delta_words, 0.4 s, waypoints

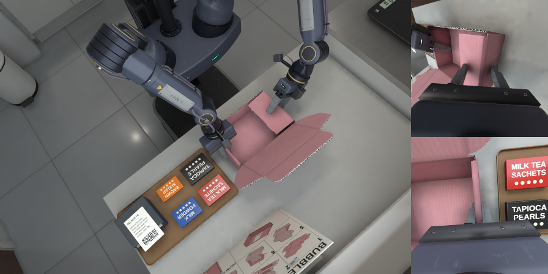R -71 1028 335, 23 92 -31, -79 -1 -62, 9. L 100 980 474, -48 78 -40, 62 62 48, 56. Base. Camera 1051, -13 92 36, 99 14 0

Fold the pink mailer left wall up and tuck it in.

R down 7 tipaway 0 close 9 L left 3 down 8 near 2 tipaway 3 ccw 3 tipright 12 close 8 B500500500
